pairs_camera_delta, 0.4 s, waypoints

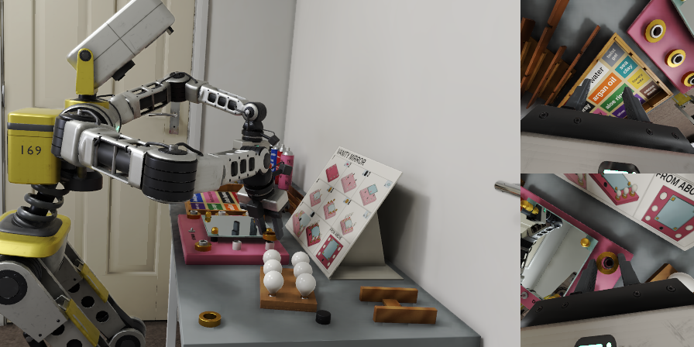R 25 139 1218, 19 81 55, 83 17 -54, 38. L -36 15 1590, -9 98 18, -77 5 -63, 58. Base. Camera 430, 8 -98 -18

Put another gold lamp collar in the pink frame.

R: position x=+0 y=+2 z=-2 rotation rx=+0.1 ry=+0.0 rz=+0.0 grip=-6 | L: position x=+0 y=+0 z=+1 rotation rx=+0.1 ry=+0.0 rz=+0.1 | base forward=+1 left=+0 turn_left=+0.0
